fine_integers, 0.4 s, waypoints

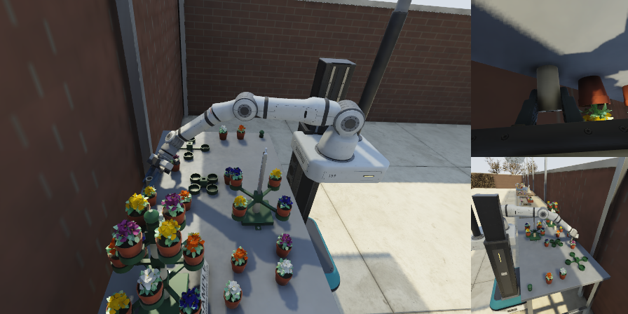R 46 -806 780, 59 -49 -64, 64 77 0, 30. Base. Camera 914 -534 1506, -83 10 -55, 8 99 7
4558,-80593,78007,7763,21617,-3603,2994,0,0,0

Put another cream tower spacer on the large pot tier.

5098,-79494,83289,6750,21873,-3160,84,-20,2,-2
